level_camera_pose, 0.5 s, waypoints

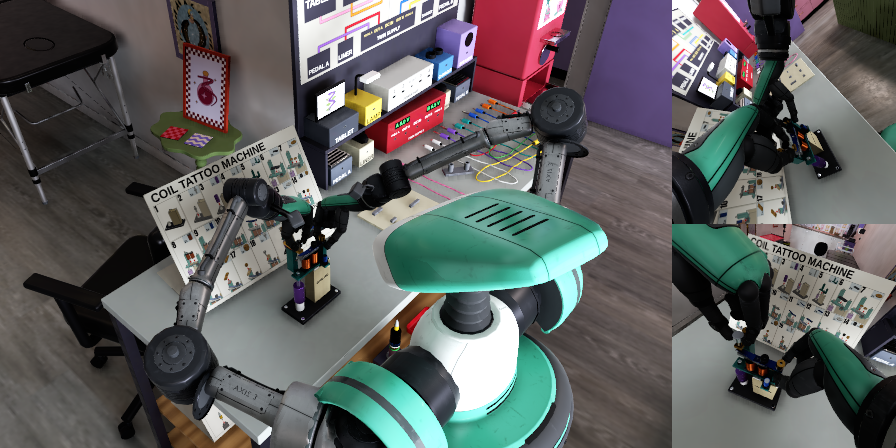R -28 890 992, -30 90 -31, -77 -4 64, 3, tips 15 34 124, 16 59 125, 6 45 63, -10 43 56, -22 42 51. L -79 843 936, 3 100 2, -62 4 -78, 4, tips 16 -34 124, 16 -61 126, 6 -45 69, -10 -42 62, -22 -41 55. Base. Camera 1950, 0 65 76, 100 0 0
R493722498470590469423496564003t500500500i500500500m500500500r500500500l500500500 L480711484503600502438504422004t500500500i500500500m500500500r500500500l500500500 B500500500

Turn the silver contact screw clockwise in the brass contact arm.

R493722498470590469423496564000t502518494i503480492 L480711484503600502438504422000t498491498i501509498m500500499l501500499
